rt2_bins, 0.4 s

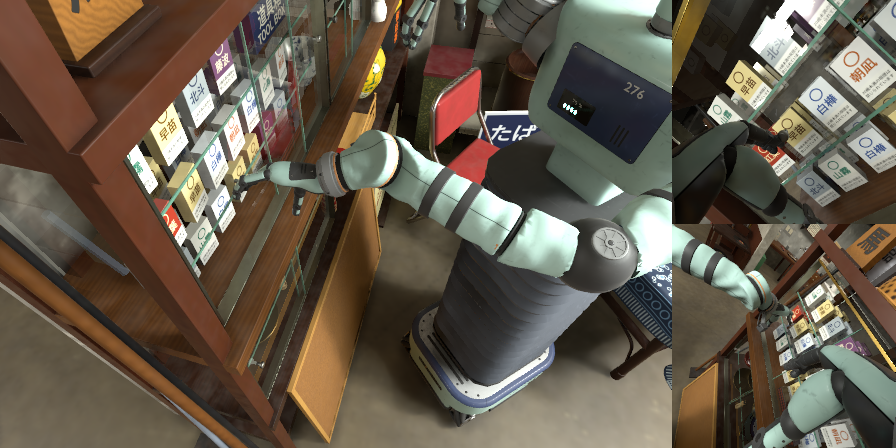R 279 -200 1394, 0 0 -100, 100 0 0, 81, tips 13 -10 103, 18 89 104, 3 90 105. L 626 -143 1241, 46 -27 -85, -74 42 -53, 81, tips 13 10 103, 18 -88 105, 3 -90 105. Camera 726 304 1747, -27 -55 -79, -88 48 -4

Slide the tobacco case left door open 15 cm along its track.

0 128 128 128 128 128 128 0 128 128 128 128 128 128 128 128 128 119 119 128 128 128 128 0 128 128 128 128 127 127 128 128 128
